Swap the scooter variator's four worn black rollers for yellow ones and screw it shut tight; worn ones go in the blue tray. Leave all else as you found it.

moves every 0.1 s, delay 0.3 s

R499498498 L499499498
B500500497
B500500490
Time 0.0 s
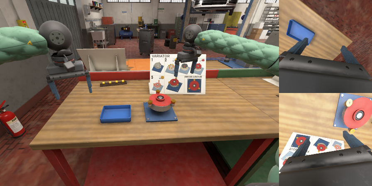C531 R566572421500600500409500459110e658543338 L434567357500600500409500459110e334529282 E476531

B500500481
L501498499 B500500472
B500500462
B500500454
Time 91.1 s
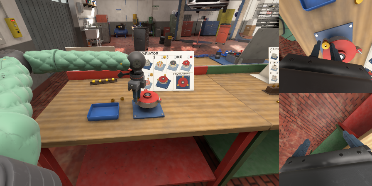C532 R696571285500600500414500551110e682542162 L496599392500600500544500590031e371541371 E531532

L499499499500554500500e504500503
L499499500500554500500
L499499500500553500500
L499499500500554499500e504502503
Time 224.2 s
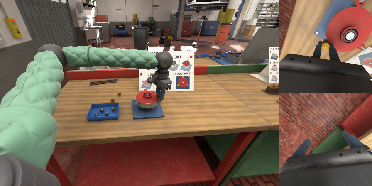C532 R696571285500600500414500551110e682542162 L528600395500600500456500590025e401539387 E531532

L498499499500477500500
L498498499500455500500e507497502
L499498500500448500500
L499499500500447500500e506497502
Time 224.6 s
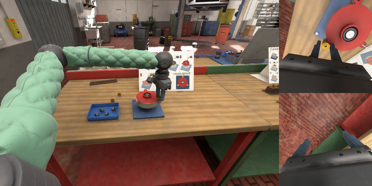C532 R696572285500600500414500551110e682542162 L528600395500600500458500591032e401539387 E531532

L498500499500445500500
L498498499500445500500e505496501
L498499500500447500500
L499498500500447500500e504496501
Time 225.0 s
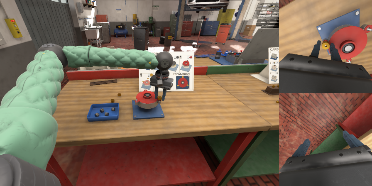C532 R696572285500600500414500551110e682543162 L528601395500600500408500539032e402538387 E531532

L499499499500446499500
L499499499501446500500
L499499500500445500500e506497502
L499499500500447500500
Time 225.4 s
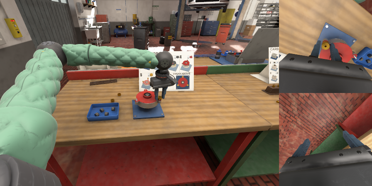C532 R696572285500600500414500551110e682543162 L528600395499600500405499468032e402535387 E531532

L498498499500446500500e504495501
L498499499500445500500
L499499500501446500500
L499499500501446500500e506497502
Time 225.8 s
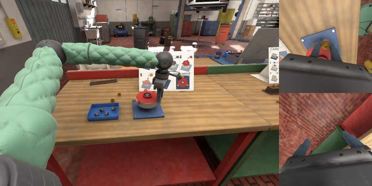C532 R696572285500600500414500551110e682542162 L528600395500600500467500406032e402534387 E531532

L498499499500446500500
L498498499500446499500e505494500
L499499500500446500500
L499498500500447500500
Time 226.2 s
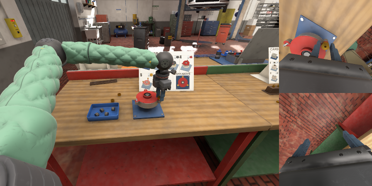C532 R696572285500600500414500551110e682542162 L528600395500600500547500412032e402532387 E531532

L499499500500446500500e506496502
L498499499500446500500
L498498499500446500500
L498499499500445500500e506496501
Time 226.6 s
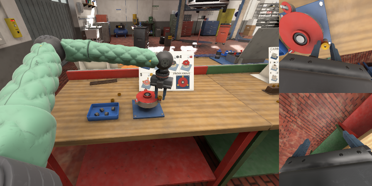C532 R696571285500600500414500551110e682542162 L528600395500600500596500473032e402530386 E531532

L499499500500447500500
L499499500500447500468
L499499500500461500500e506495501
L498498500500483500500
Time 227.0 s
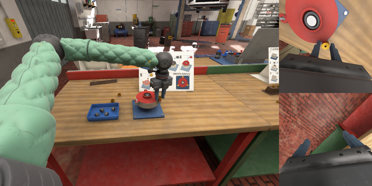C532 R696572285500600500414500551110e682542162 L528600395500600500585500552032e402528386 E531532

hold
hold
L499498500500514500500
L499498500500536500500
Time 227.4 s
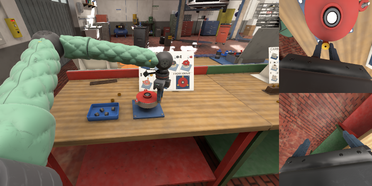C532 R696571285500600500414500551110e682542162 L528600395500600500545500590023e403525385 E531532

L499498500500550500500e506507504
L499498500500553500500
L499498500500554500500e505504503
L499498500500554500500
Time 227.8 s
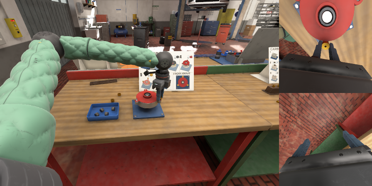C532 R696571285500600500414500551110e682542162 L528600395500600500566500576023e403527386 E531532

L499498500500555500500
L499498500500554500500e505505503
L499498500500554500500
L499498500500555500500
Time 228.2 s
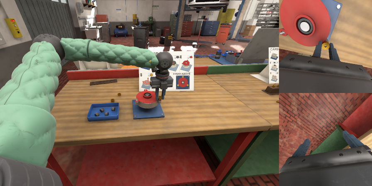C532 R696572285500600500414500551110e682542162 L528600395500600500599500515023e402529386 E531532

L499498500500554500500e505505503
L499498500500554499500
L500498500500554499500e506506503
L500498500500554500500
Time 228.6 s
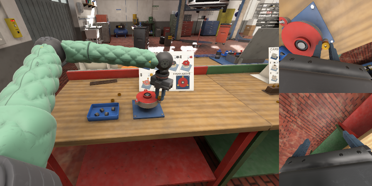C532 R696572285500600500414500551110e682542162 L528600395499600500572500430023e402532386 E531532

L500498500500555500500e506505503
L500498500500554500500
L500498499499553500500e505505503
L499498499499554500500
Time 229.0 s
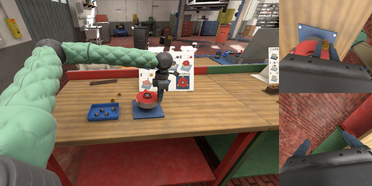C532 R696572285500600500414500551110e682542162 L528601395499600500499500400023e402534387 E531532

L499498499499555500500e504503502
L499498499499554500500
L499498499500553500500
L499498499500553500500e506505503
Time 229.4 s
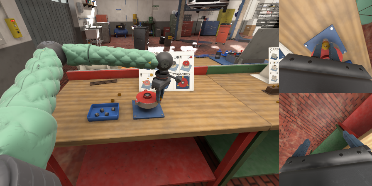C532 R696572285500600500414500551110e682543162 L528601395500600500426500433023e402536387 E531532

L499498499499554500500
L499498499499554500500e507504503
L499498499500554500500
L499498499500555500500e504502502
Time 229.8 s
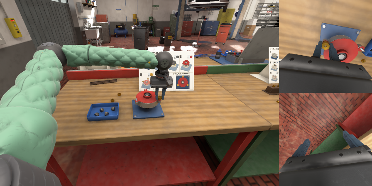C532 R696571285500600500414500551110e682542162 L528600395500600501400500508023e401537387 E531532

L499498499500548500510
L499498499500526500508
L499498499500508500500
hold
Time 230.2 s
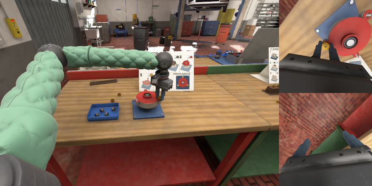C532 R696572285500600500414500551110e682542162 L528600395500600500438500579023e401538387 E531532

L498499500500493500500
L498499500500473500500
L498499500500454500500e506499502
L499499500500446500500
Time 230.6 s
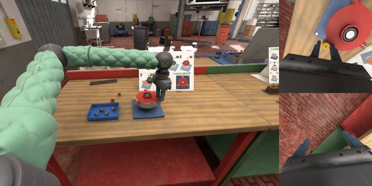C532 R696571285500600500414500551110e682542162 L528600395500600500458500591031e402539387 E531532

L499499500500446499500e505496501
L499499499500446499500
L498498499500446500500
L498498499500447500500e507498502
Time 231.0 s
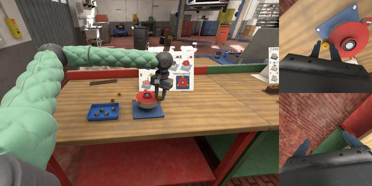C532 R696572285500600500414500551110e682542162 L528600395499600500415499553031e402538387 E531532

L498499500500446500500
L499499500500447500500e506497502
L499500499500446500500
L499499499500446500500e505494501
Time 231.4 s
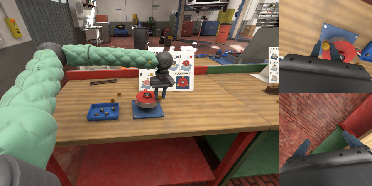C532 R696571285500600500414500551110e682542162 L528600395500600500403500474031e402536387 E531532

L498499499500446500500
L499497500501447500500
L498499500501447500500e506498502
L498499500500446499500
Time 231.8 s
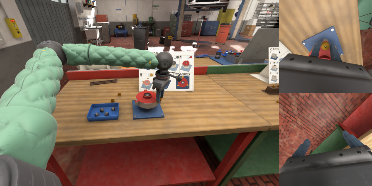C532 R696572285500600500414500551110e682542162 L528601395499600500453499412031e402534387 E531532

L498499499500446499500e506497501
L499499499500445500500
L500498500500446500500e508496502
L499498500500447500500
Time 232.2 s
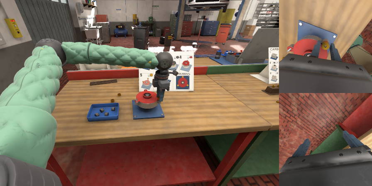C532 R696572285500600500414500551110e682543162 L528601395500600500531500405031e402533387 E531532

L498499500500447500500e506495501
L498499499500445500500
L498498499500447500500
L498499500500446500500e506494501
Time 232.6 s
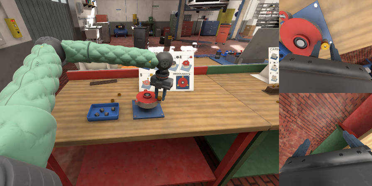C532 R696572285500600500414500551110e682542162 L528600395500600500590500457031e402531386 E531532

L498499500500445500500
L499498499500447500500
L499499499500448500469e508497502
L499499500500464500500
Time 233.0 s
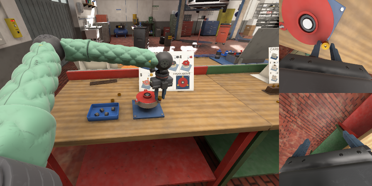C532 R696572285500600500414500551110e682542162 L528600395500600500592500538031e402528386 E531532

L499499500500485500500
L498499500
hold
hold
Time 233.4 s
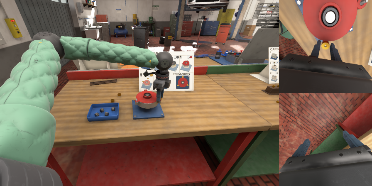C532 R696572285500600500414500551110e682542162 L528600395500600500547500588024e403527385 E531532

L498499500500523500500
L498499500500545500500e506505503
L498499500500553500500
L499499500500555500500e506504503
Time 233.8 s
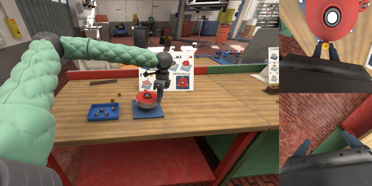C532 R696572285500600500414500551110e682542162 L528600395500600500548500588023e403527386 E531532

L499499500500555500500
L499499500500554500500
L499499500500554500500e504505503
L499499500500554500500
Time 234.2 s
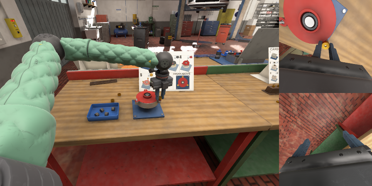C532 R696572285500600500414500551110e682542162 L528600395500600500593500536023e402528386 E531532

L499499500500554500500
L499499500500554500500e505506503
L499499500500554500500
L500499500500555500500e506504503
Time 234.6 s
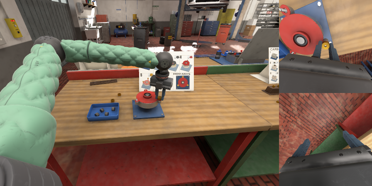C532 R696572285500600500414500551110e682542162 L528600395500600500585500448023e402531386 E531532

L500499500500553500500
L500499500500554500500
L500499500500554499500e506506503
L500499499500555499500
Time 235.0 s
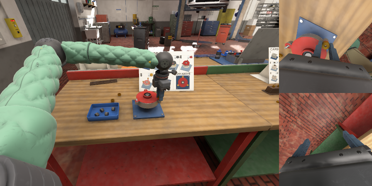C532 R696572285500600500414500551110e682542162 L528600395499600500520500402023e402533387 E531532

L500499499500554500500e506505503
L500499499500554500500
L500499499499555500500e505505503
L500499499499553500500
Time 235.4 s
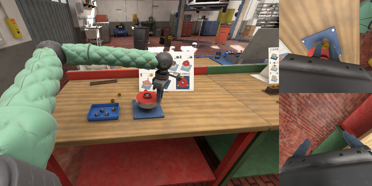C532 R696572285500600500414500551110e682542162 L528601395500600500443500418023e402535387 E531532

L499499499499554500500e504503502
L499499499499555500500
L499499499500553500500
L499499499500555500500e506504503
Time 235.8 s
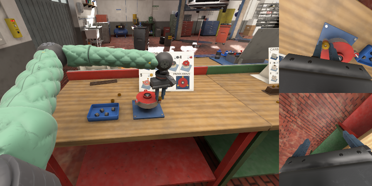C532 R696572285500600500414500551110e682543162 L528601395500600500403500475023e402537387 E531532

L499499499500554500500
L499499499500553500510
L499499499500540500508e505502502
L499499499500518500500
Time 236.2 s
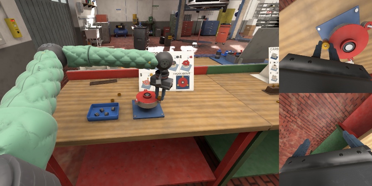C532 R696572285500600500414500551110e682543162 L528600395500600500422500562023e401538387 E531532

hold
hold
L498499500500486500500
L498499500500464500500
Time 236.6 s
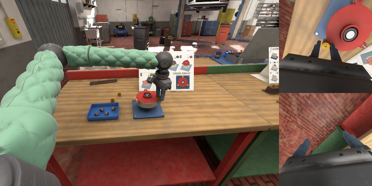C532 R696571285500600500414500551110e682542162 L528600395500600500458500591031e402538387 E531532

L498499500500450500500
L499499499500447500500e505498502
L499499499500446500500
L499498499500447500500e504495501
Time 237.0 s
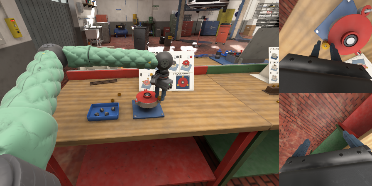C532 R696571285500600500414500551110e682542162 L528600395500600500429500571031e402538387 E531532

L498499500500447500500
L499498500500446500500
L499499499500446499500e506498502
L498499499501447499500
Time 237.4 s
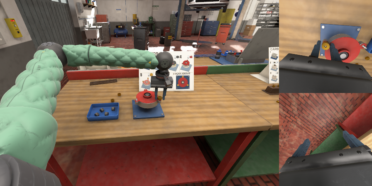C532 R696571285500600500414500551110e682542162 L528600395499600500400499507031e402537387 E531532

L498499499501446500500e504495501
L498500499500446500500
L499498500500447500500
L499498500500446500500e507497502
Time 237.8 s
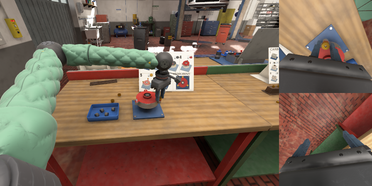C532 R696572285500600500414500551110e682542162 L528601395500600500434500425031e402536387 E531532

L499499500500445500500
L498499500500446499500e506496501
L498499499500446500500
L499498499500447500500e505494501
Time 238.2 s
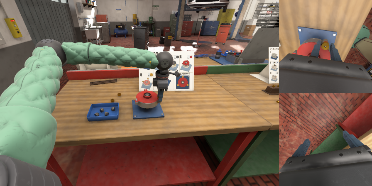C532 R696571285500600500414500551110e682542162 L528600395499600500500500400031e402534387 E531532

L499499500501447500500
L499499500501446500500
L498499500500446500500e507498502
L498499500500447500500
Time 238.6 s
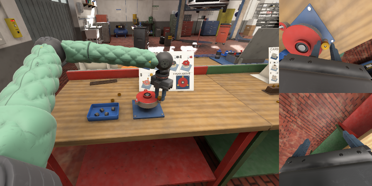C532 R696572285500600500414500551110e682542162 L528600395500600500572500431031e402531386 E531532

L498498499500446500500e506495501
L499499499500445500500
L499498500500447500500e505494501
L499499500500446500500
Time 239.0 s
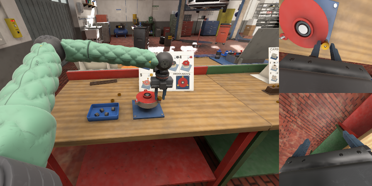C532 R696572285500600500414500551110e682542162 L528601395500600500599500516031e402530386 E531532

L499499499500454500469
L498499499500473500500
hold
hold
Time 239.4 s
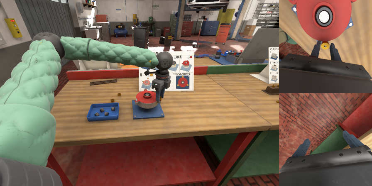C532 R696572285500600500414500551110e682542162 L528601395500600500557500582031e403527386 E531532

L498498500501507500500
L498498500500527500500e504501502
L498498500500546500500
L498498500500554500500
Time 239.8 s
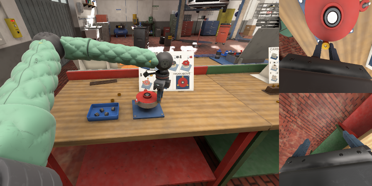C532 R696572285500600500414500551110e682542162 L528601395500600500546500589024e403527386 E531532

L499498500500553500500e504505503
L499498500500555500500
L499498500500555500500e505504503
L499498500500554500500
